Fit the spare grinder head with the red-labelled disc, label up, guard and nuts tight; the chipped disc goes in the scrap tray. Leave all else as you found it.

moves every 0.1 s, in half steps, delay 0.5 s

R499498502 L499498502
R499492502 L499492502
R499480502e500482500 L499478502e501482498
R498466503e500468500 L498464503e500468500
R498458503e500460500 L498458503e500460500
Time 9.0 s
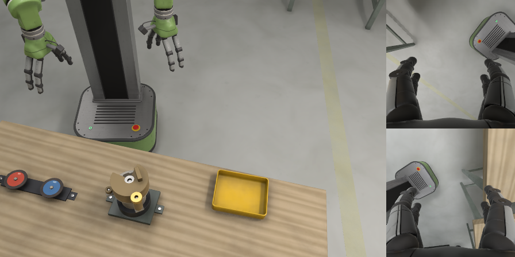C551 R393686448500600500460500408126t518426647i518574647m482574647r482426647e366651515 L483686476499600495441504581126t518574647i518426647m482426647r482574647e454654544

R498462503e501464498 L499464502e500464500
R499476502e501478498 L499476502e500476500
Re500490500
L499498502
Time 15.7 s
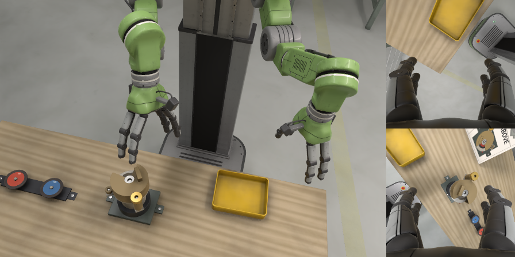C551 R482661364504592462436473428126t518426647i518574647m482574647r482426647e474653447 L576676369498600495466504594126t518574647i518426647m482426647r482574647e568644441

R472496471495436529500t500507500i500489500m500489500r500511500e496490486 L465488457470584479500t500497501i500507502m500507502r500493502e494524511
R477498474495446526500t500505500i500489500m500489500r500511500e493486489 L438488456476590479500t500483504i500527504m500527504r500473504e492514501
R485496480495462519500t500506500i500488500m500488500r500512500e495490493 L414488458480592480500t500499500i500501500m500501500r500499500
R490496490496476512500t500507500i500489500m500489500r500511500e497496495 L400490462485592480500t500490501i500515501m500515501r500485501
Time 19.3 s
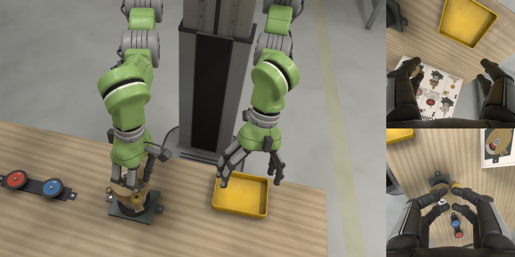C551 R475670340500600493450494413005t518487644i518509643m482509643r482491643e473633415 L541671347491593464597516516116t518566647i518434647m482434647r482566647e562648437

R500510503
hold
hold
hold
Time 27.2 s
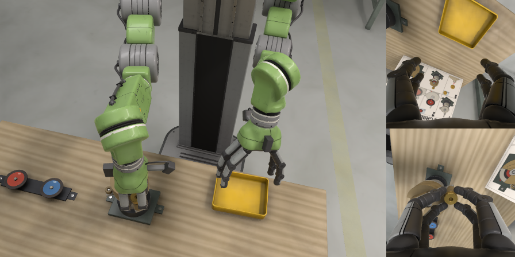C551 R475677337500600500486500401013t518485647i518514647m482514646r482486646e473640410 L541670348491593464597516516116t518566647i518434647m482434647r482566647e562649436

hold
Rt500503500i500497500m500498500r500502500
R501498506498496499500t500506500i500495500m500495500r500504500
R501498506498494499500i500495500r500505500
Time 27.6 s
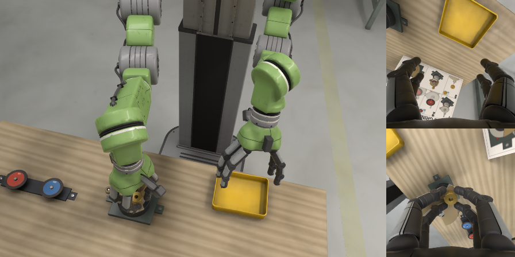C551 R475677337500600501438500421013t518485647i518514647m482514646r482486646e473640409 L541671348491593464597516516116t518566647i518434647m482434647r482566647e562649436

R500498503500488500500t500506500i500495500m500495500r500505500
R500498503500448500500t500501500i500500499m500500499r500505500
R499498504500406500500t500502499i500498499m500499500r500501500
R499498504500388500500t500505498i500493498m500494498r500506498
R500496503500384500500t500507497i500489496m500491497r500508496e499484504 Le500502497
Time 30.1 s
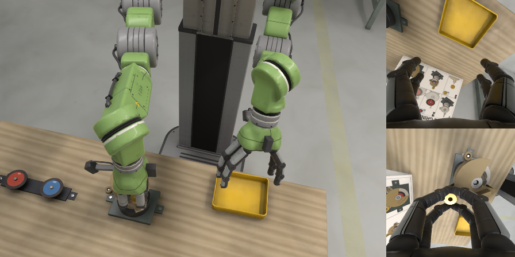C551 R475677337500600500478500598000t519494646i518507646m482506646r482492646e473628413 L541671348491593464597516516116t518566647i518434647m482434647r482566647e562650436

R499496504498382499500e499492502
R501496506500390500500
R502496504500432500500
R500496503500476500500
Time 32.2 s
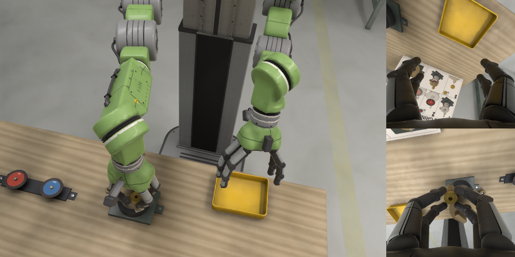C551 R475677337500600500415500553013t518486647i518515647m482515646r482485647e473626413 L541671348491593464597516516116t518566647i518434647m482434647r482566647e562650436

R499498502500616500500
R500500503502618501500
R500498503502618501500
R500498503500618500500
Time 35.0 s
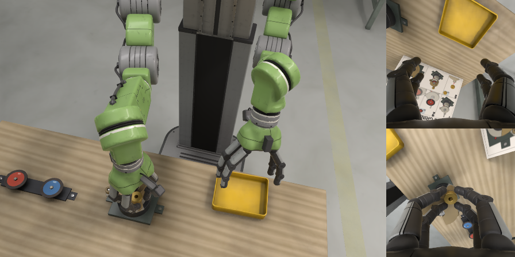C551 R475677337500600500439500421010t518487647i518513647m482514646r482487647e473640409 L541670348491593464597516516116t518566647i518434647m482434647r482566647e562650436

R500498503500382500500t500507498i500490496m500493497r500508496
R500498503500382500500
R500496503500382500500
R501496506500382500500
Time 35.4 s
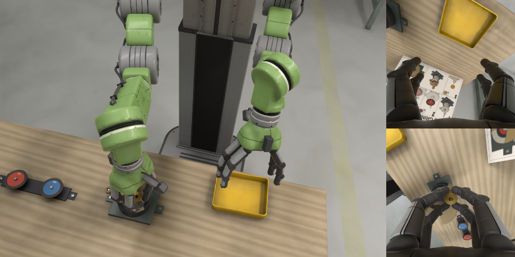C551 R475677337500600500463500407004t518491646i518510647m482509647r482491647e473640410 L541670348491593464597516516116t518566647i518434647m482434647r482566647e562650436

R501496506500382500500
R502498504500382500500
R502496504500382500500
R501496506500382500500
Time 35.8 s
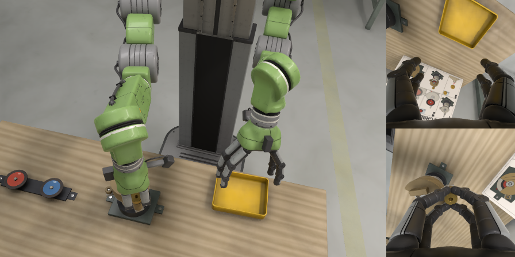C551 R475677337500600500557500418000t519494646i518508646m482506646r482493646e473639410 L541670348491593464597516516116t518566647i518434647m482434647r482566647e562650436

R501498506500384500500
R501496506500384500500
R501496506500382500500
R499498504500382500500
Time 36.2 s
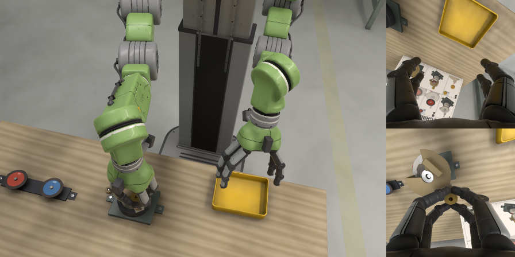C551 R475677337500600500598500481000t519494646i518508646m482506646r482493646e473637411 L541671348491593464597516516116t518566647i518434647m482434647r482566647e562650436

R499496504500382500500
R499496504500382500500
R499496504500382500500
R499496504500382500500
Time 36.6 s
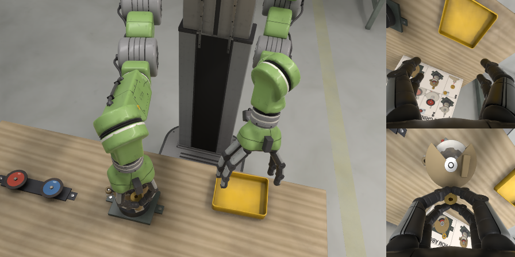C551 R475677337500600500578500563000t519494646i518507646m482506646r482493646e473634412 L541671348491593464597516516116t518566647i518434647m482434647r482566647e562650436

R499496504500384500500
R499496504498384499500
R499496504498382499500
R499498504500382500500
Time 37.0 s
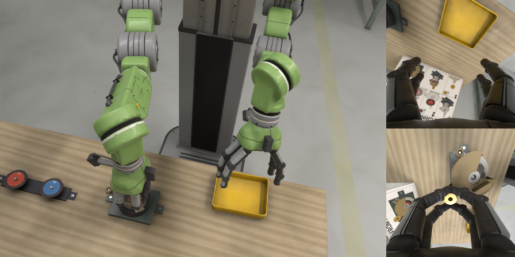C551 R475677337500600501500499600000t519494646i518507646m482506646r482493646e473630412 L541671348491593464597516516116t518566647i518434647m482434647r482566647e562650436

R500498503500382500500
R500496503500384500500
R499496504500392500500
R499496504500432500500
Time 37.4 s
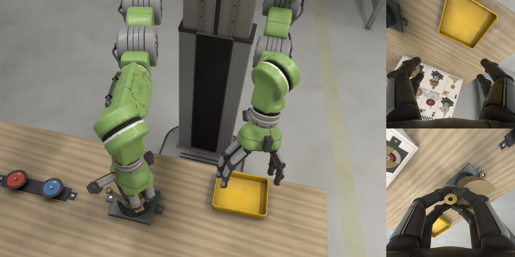C551 R475677337500600500423500564000t519494646i518507646m482506646r482493646e473627413 L541671348491593464597516516116t518566647i518434647m482434647r482566647e562650436

R499498504498474499500
hold
hold
R500496503500504500500
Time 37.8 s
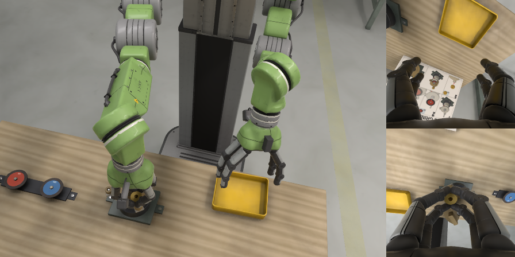C551 R475677337500600500402500482000t519494646i518508646m482506646r482493646e473622414 L541670348491593464597516516116t518566647i518434647m482434647r482566647e562650436

Rt499501499i500496498m500498499r500504498
R499498504500504500500t499496500i500502499m500504500r500498500
R499498504500514500500t499493501i500506500m500507501r500493501
R499496504500552500500t499492501i500506501m500508501r500492501
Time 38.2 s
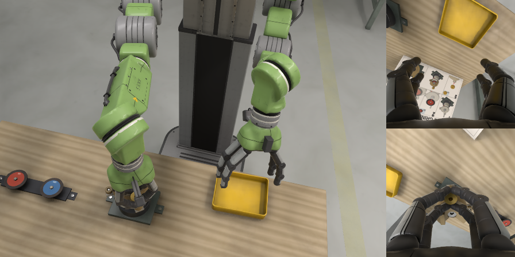C551 R475677337500600500408500462000t519494646i518508646m482506646r482493646e472622414 L541670348491593464597516516116t518566647i518434647m482434647r482566647e562650436

R499496504500594500500t500494501i500506501m500507501r500493501
R499500504500614500500i500504500m500503500r500497500
R499500502500618500500t501500500i500501500
R499500502500616500500t500501500r500501500
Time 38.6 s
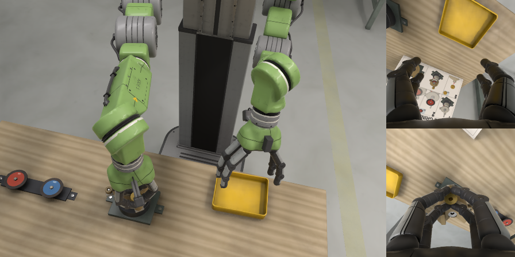C551 R475677337500600500405500467004t519490646i518510646m482509646r482491646e472622414 L541671348491593464597516516116t518566647i518434647m482434647r482566647e562650436

R500498503500616500500i500499500
R500498503500618500500
R500498503500618500500
R500498503500618500500
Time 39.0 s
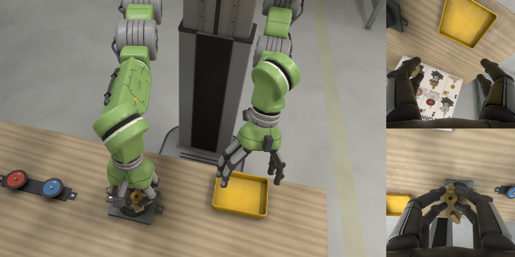C551 R475677337500600500406500533015t519485647i518515647m482515647r482485647e473626413 L541670348491593464597516516116t518566647i518434647m482434647r482566647e562650436

R500498503500616500500
R500498503500616500500
R499500502500618500500
R499500502500618500500
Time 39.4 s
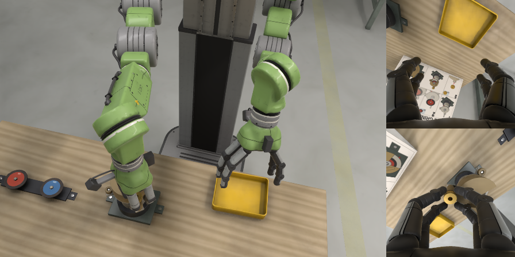C551 R475677337500600500465500594013t519486647i518515647m482515646r482486647e473630413 L541671348491593464597516516116t518566647i518434647m482434647r482566647e562650436

R499498504500616500500
R499498504501616498500
R500498503500618500500
R499498502500618500500
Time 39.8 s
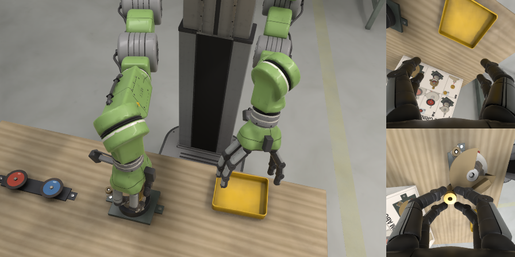C551 R475677337500600500550500587013t518486647i518515647m482515646r482486647e473634412 L541670348491593464597516516116t518566647i518434647m482434647r482566647e562650436

R500498503500618500500
R499498504500616500500
R499498504500616500500
R499498504500618500500
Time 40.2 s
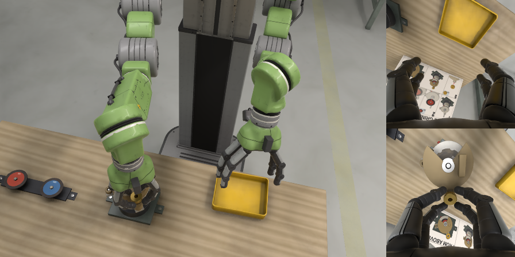C551 R475677337500600500600500505013t518486647i518515647m482515646r482486647e473636411 L541670348491593464597516516116t518566647i518434647m482434647r482566647e562650436

R500498503498618499500
R500498503498616499500
R498498503500616500500
R498498503500618500500
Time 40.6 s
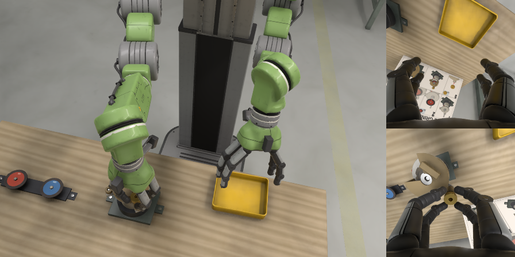C551 R475677337500600500575500434013t518486647i518515647m482515646r482486647e473638410 L541670348491593464597516516116t518566647i518434647m482434647r482566647e562650436

R500498503500610500500
R501498506500568500500
R499496504500524500500
hold
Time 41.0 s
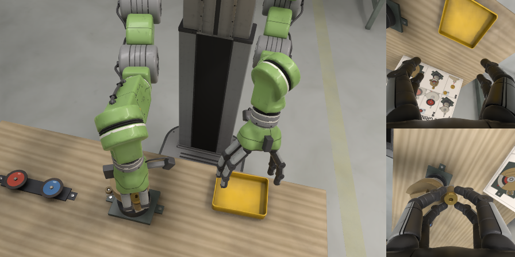C551 R475677337500600500497500400013t518486647i518515647m482515646r482486647e473640410 L541670348491593464597516516116t518566647i518434647m482434647r482566647e562650436

hold
R499498504500496500500t500504500i500497500m500498500r500503500
Rt500506500i500495500m500495500r500506500
R500500503500496500500t500506500i500495500
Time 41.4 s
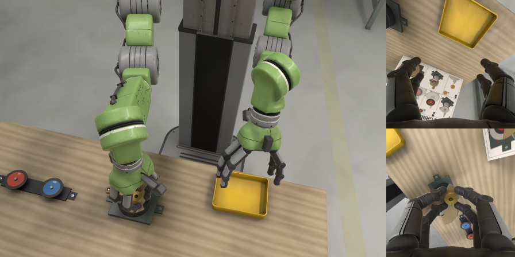C551 R475677337500600500439500421013t518486647i518515647m482515646r482486647e473640409 L541670348491593464597516516116t518566647i518434647m482434647r482566647e562650436

R500500503498486499500t500506500i500495500m500495500r500506500
R499498504498448499500t500500499i500494500m500499500r500503500
R499498504500406500500t500502499i500497499m500498499r500503498
R499498502500386500500t500506497i500492496m500492497r500509496
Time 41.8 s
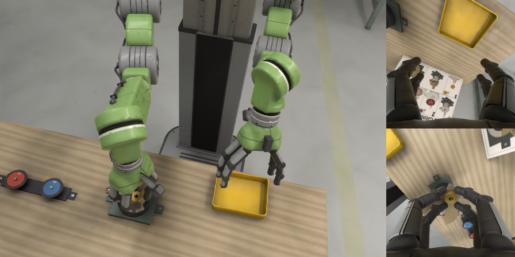C551 R475677337500600500439500421010t518488647i518513647m482514646r482487647e473640409 L541670348491593464597516516116t518566647i518434647m482434647r482566647e562650436

R500498503500384500500t500507498i500491496r500510496
R499496504500382500500
R499496504500382500500
R500496503500382500500
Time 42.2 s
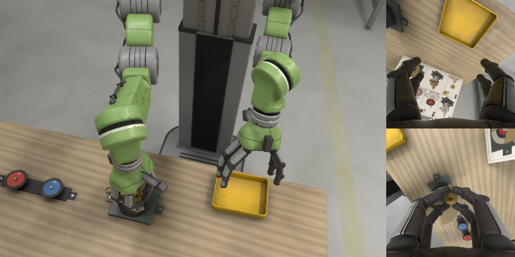C551 R475677337500600500463500407001t519492647i518509648m482510647r482491648e473640410 L541670348491593464597516516116t518566647i518434647m482434647r482566647e562650436

R500496503500382500500t499505498m500494498
R502496504500382500500
R502496504498384499500
R502496504498384499500
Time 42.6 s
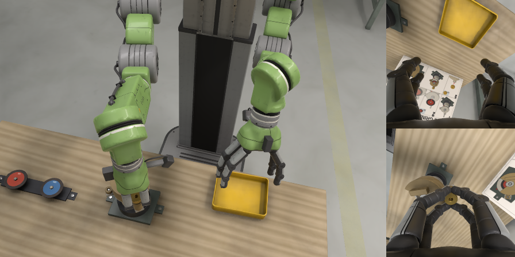C551 R475677337500600500548500412000t519495646i518508647m482507646r482494646e473639410 L541671348491593464597516516116t518566647i518434647m482434647r482566647e562650436

R501496506500382500500
R501496506500382500500
R501498506500382500500
R501496506500382500500
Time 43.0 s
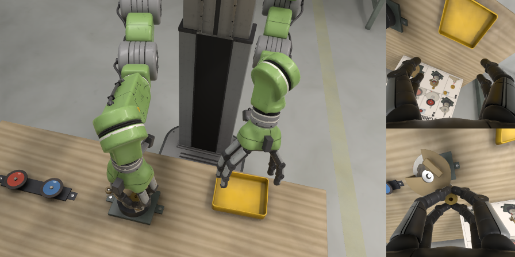C551 R475677337500600500598500481000t519495646i518508647m482507646r482493647e473637410 L541671348491593464597516516116t518566647i518434647m482434647r482566647e562650436

R499496504500384500500
R499498504500384500500
R499496504498382499500
R499496504498382499500
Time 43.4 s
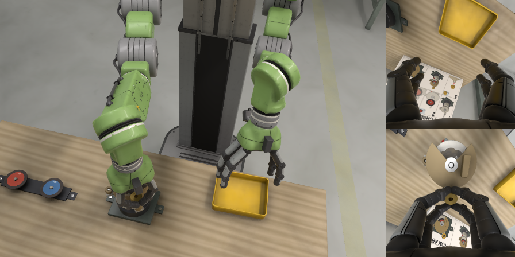C551 R475677337500600501577499564000t519495646i518508647m482507646r482493647e473634411 L541671348491593464597516516116t518566647i518434647m482434647r482566647e562650436

R499498504499382502500
R499496504499382502500
R499496504500382500500
R499498504500384500500
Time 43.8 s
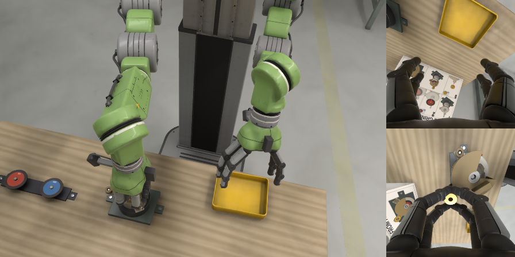C551 R475677337500600501489499599000t519495646i518508647m482507646r482493647e473631412 L541671348491593464597516516116t518566647i518434647m482434647r482566647e562650436

R499496504500384500500
R499496504500382500500
R499496504500390500500
R499496504500432500500
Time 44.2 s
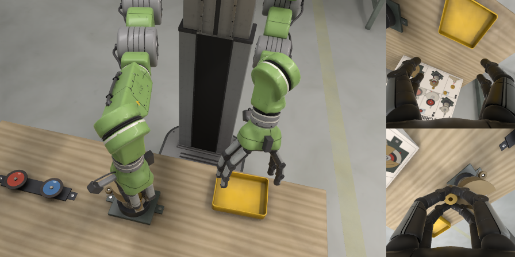C551 R475677337499600500416499555000t519495646i518508647m482507646r482493647e473627413 L541671348491593464597516516116t518566647i518434647m482434647r482566647e562650436

R499496504500476500500
hold
Re498490496 Le500502497
hold
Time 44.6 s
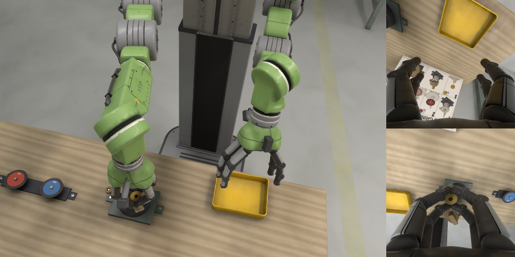C551 R475677337499600500404499473000t519495646i518508647m482507646r482493647e473623414 L541671348491593464597516516116t518566647i518434647m482434647r482566647e562650436

hold
hold
R499498504500504500500t499501498i500495497m500497498r500504497
R499498504500506500500t499495500i500501499m500503500r500497499
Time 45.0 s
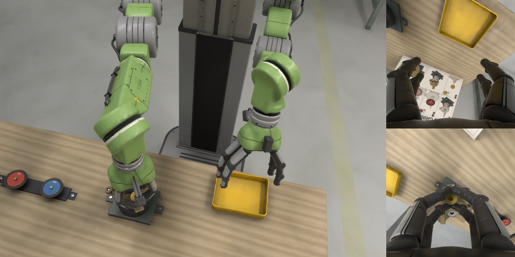C551 R475677337499600500407499462000t519495646i518508647m482507646r482494647e473622414 L541671348491593464597516516116t518566647i518434647m482434647r482566647e562650436

R499496504498514499500t499491501i500505500m500507501r500493500
R499496504498552499500t499491501i500506500m500507501r500492501
R499498504500594500500t500493500i500506500m500507500r500493500
R500500503500614500500t500497500i500504500m500503500r500497500
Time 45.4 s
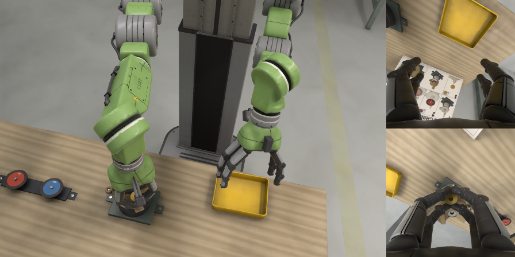C551 R475677337499600500407500463000t519495646i518508647m482507646r482494647e473621414 L541671348491593464597516516116t518566647i518434647m482434647r482566647e562650436

R499498502500618500500t500501500i500501500m500501500
R499498502500618500500t500501500
R499498502500618500500t500501500i500499500r500501500
R500498503500616500500
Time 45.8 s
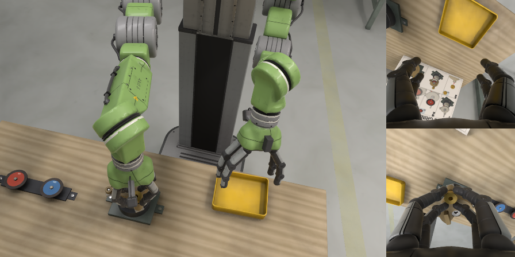C551 R475676337500600500401500511014t518485647i518515646m482514646r482486646e473624414 L541670348491593464597516516116t518566647i518434647m482434647r482566647e562650436

R500498503500616500500
R500500503500618500500
R500498503500618500500
R498498503500616500500
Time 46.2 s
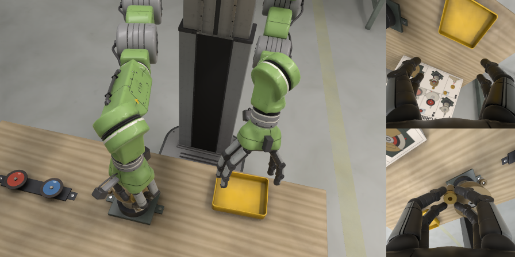C551 R475676337500600500437500577014t518486647i518515646m482515647r482485646e473628413 L541671348491593464597516516116t518566647i518434647m482434647r482566647e562650436

R499498502500616500500
R500498503500618500500
R500498503500618500500
R499500504500616500500
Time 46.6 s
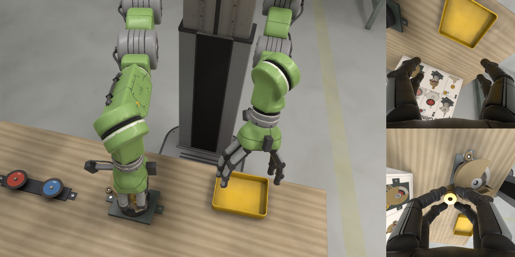C551 R475676337500600500519500598013t518486647i518515647m482515647r482486646e473631412 L541670348491593464597516516116t518566647i518434647m482434647r482566647e562650436

R498498503500616500500
R500498503500618500500
R500498503500618500500
R500498503500616500500
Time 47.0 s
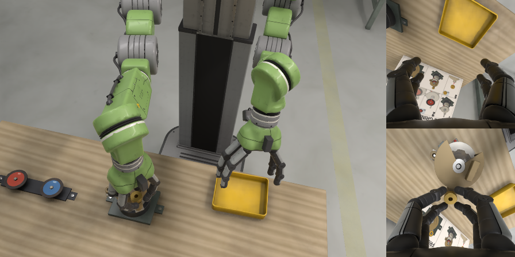C551 R475676337500600500588500547013t518486647i518515646m482515647r482486646e473634411 L541670348491593464597516516116t518566647i518434647m482434647r482566647e562650436

R499498504500616500500
R499498504500618500500
R500498503498618499500
R499498502498616499500
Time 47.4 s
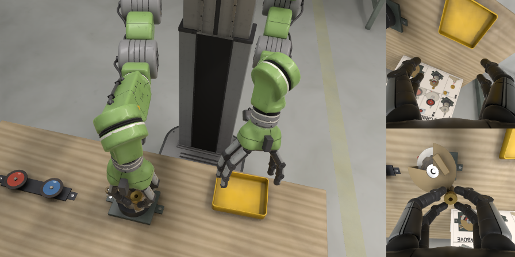C551 R475676337500600500593500462013t518486647i518515646m482515647r482486646e473637410 L541670348491593464597516516116t518566647i518434647m482434647r482566647e562650436

R498498503500616500500
R499498504500618500500
R500498503500610500500
R499498504500568500500
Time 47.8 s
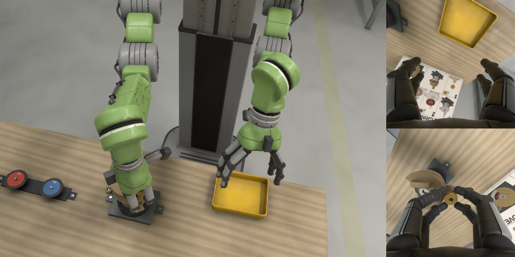C551 R475676337500600500530500405013t518486647i518515646m482515647r482486646e473639410 L541670348491593464597516516116t518566647i518434647m482434647r482566647e562650436

R499496504500524500500
hold
hold
R499498504500498500500t500503500i500497500m500497500r500502500
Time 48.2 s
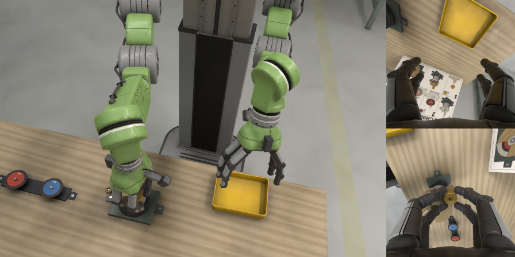C551 R475677337500600500448500415013t518486647i518515646m482515647r482486646e473640409 L541670348491593464597516516116t518566647i518434647m482434647r482566647e562650436

R500498503500496500500t500505500i500495500m500495500r500504500
R500498503500494500500t500505500m500495500r500504500
R499498504500488500500t500505500i500495500m500495500r500504500
R499498504500450500500t500505500i500495500m500499500r500505500
R499498504498408499500t500505500i500499500
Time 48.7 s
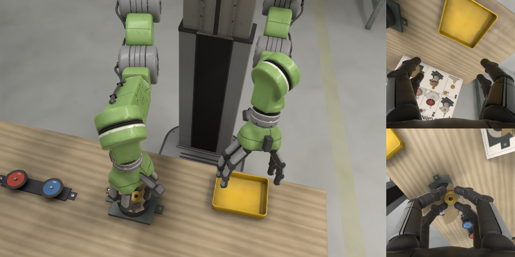C551 R475676337500600500439500421013t518486647i518515647m482515647r482486646e473640409 L541670348491593464597516516116t518566647i518434647m482434647r482566647e562650436

R499498504498388499500t500502499i500496499m500496499r500503499
R499498504500384500500t500504498i500493497m500492497r500506497
R499498502500384500500
R500496503500384500500m500493498
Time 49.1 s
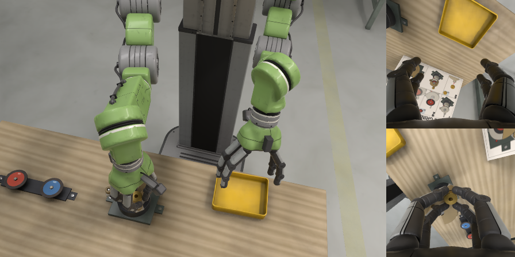C551 R475676337500600500454500411002t519492647i518510647m482510647r482490647e473640409 L541670348491593464597516516116t518566647i518434647m482434647r482566647e562650436

R499496504499384502500
R499496504500384500500
R499496504500384500500
R499496504500384500500
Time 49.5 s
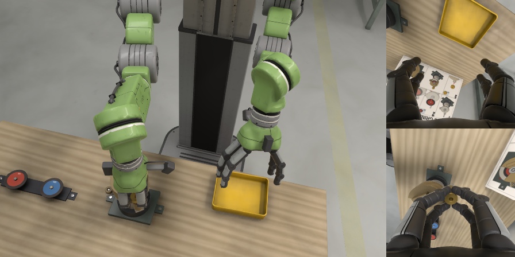C551 R475676337500600500526500404000t519495646i518509647m482508647r482492646e472639410 L541670348491593464597516516116t518566647i518434647m482434647r482566647e562650436

R499496504500384500500
R499496504500384500500
R499496504500384500500
R499496504500384500500
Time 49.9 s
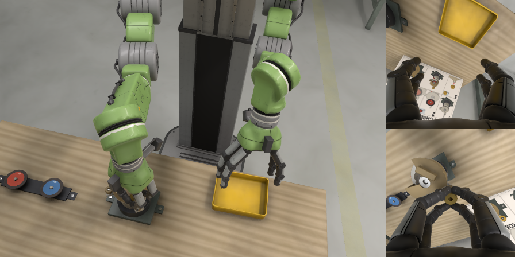C551 R475676336500600500591500458000t519495646i518508647m482507647r482492646e473637410 L541671348491593464597516516116t518566647i518434647m482434647r482566647e562650436

R499494504500384500500
R499494504498384499500
R499494504498384499500
R499494504500384500500
